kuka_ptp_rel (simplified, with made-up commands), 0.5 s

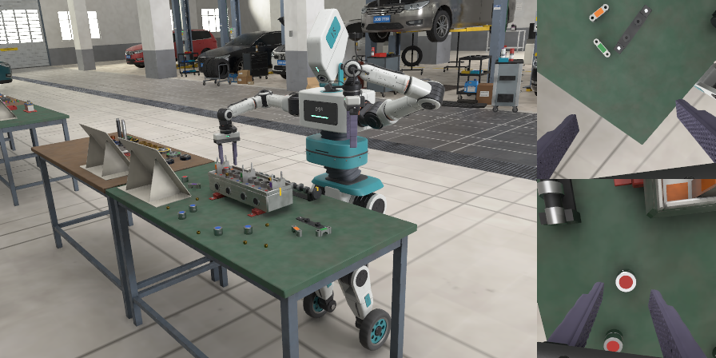R joints 89 104 -96 113 88 -83 -65, 293 -518 94, 0 1 -100, 96 -27 0, 60. L joints 151 68 -118 114 122 -109 1, 330 333 351, 0 0 -100, -71 -71 0, 128. Torso joints 386. Base. Camera 1667 1447 763, -61 -73 -30, -76 65 -5

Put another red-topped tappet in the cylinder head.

R: PTP_REL {A1 -1.56, A2 -0.40, A3 -1.89, A4 -0.54, A5 -0.92, A6 3.31, A7 -0.01}
